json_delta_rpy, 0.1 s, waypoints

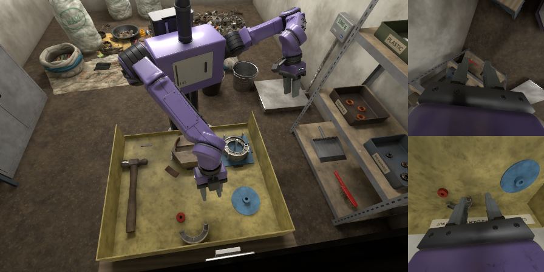R 662 -186 103, 29 -8 -95, 21 98 -2, 41. L 457 297 187, 42 5 -91, -91 6 -42, 35. Base. Camera 835 -302 756, -50 25 -83, 45 89 0

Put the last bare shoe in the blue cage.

{"right": {"position": {"x": 42.3, "y": -42.3, "z": -8.3}, "rotation": {"roll": 0.4, "pitch": -4.7, "yaw": -17.8}}, "left": {"position": {"x": -0.1, "y": -0.3, "z": 0.3}, "rotation": {"roll": 0.0, "pitch": 0.4, "yaw": 0.1}}}
